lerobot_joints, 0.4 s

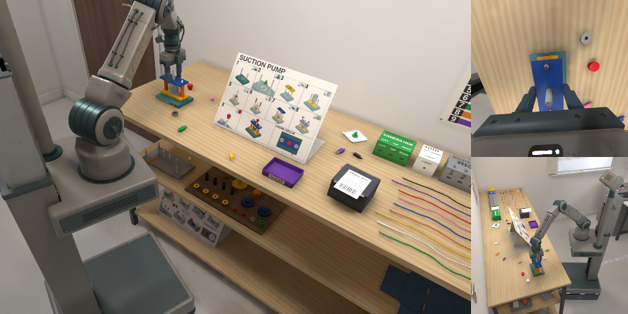R joints -25 42 26 85 -20 58 -52, 491 388 108, -1 0 -100, 95 31 -1, 53. Torso joints 503. Base. Camera -116 -840 751, 49 61 -62, 81 -58 7
{"j1.pos": -25.4, "j2.pos": 42.5, "j3.pos": 25.6, "j4.pos": 84.9, "j5.pos": -19.7, "j6.pos": 57.7, "j7.pos": -52.3, "grip.pos": 49, "t1.pos": 503.1, "forward.pos": 0.0, "left.pos": 0.0, "turn_left.pos": 0.0}

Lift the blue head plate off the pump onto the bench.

{"j1.pos": -24.8, "j2.pos": 39.5, "j3.pos": 26.6, "j4.pos": 82.8, "j5.pos": -18.3, "j6.pos": 62.6, "j7.pos": -53.3, "grip.pos": 39, "t1.pos": 503.1, "forward.pos": 0.0, "left.pos": 0.0, "turn_left.pos": 0.0}
